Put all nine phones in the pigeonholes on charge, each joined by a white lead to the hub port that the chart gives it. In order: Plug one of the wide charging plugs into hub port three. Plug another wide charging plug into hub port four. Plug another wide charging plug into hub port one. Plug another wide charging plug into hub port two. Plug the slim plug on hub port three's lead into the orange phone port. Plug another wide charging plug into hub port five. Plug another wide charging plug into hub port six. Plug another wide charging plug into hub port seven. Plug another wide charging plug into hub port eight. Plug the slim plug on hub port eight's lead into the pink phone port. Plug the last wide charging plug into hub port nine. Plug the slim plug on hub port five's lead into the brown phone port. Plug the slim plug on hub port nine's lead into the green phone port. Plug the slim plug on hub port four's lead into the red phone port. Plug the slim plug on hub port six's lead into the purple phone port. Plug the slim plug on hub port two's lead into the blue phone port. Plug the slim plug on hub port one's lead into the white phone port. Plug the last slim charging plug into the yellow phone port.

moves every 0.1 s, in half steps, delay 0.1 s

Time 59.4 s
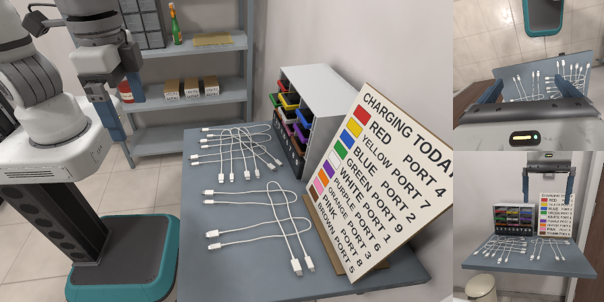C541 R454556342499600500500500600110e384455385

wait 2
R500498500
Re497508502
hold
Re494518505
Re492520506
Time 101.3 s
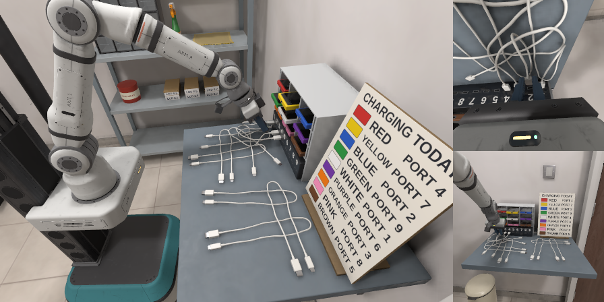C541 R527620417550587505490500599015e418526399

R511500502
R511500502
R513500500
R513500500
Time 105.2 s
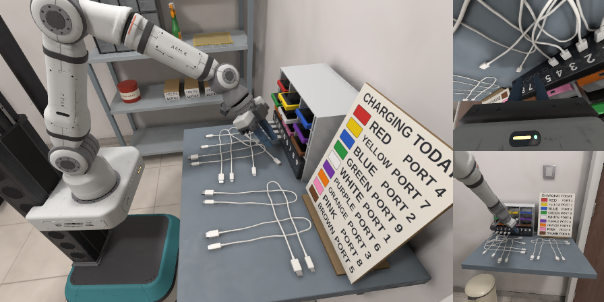C541 R529614385558576471560485579024e415524395

R510528470500522493500
R502522493499508498500
hold
hold
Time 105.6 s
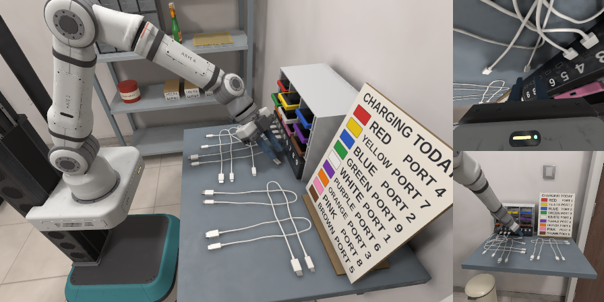C541 R531618381557575465567483572024e419526395

hold
R500508503
R500518503
R501524504
R501524504
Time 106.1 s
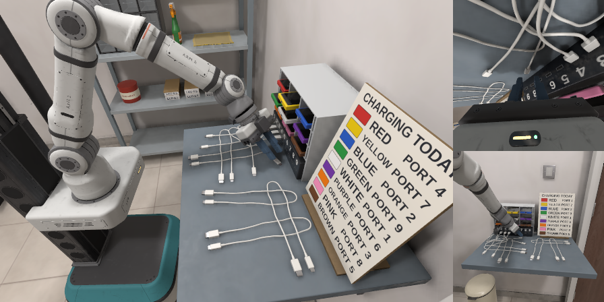C541 R531621381556575465567483572024e420527395

R501518504
R501514502
hold
hold
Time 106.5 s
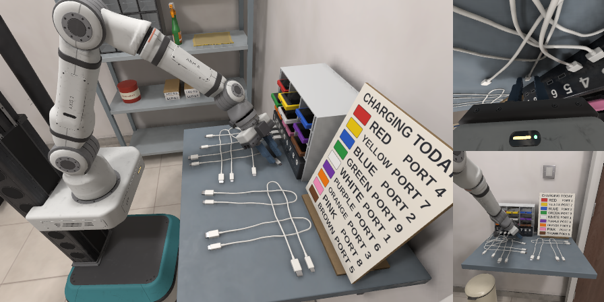C541 R531624382557575465567483572024e422528395

R500500500
R500500500500502500476
hold
R500500500500500500500
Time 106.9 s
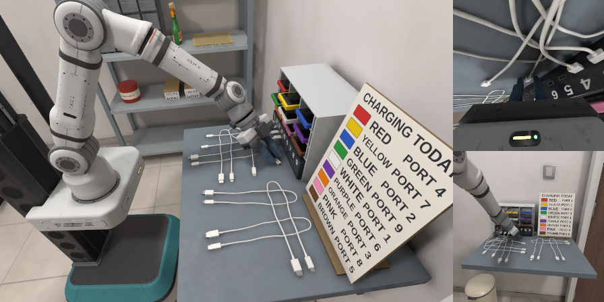C541 R531625382556575464568483572012e422528396

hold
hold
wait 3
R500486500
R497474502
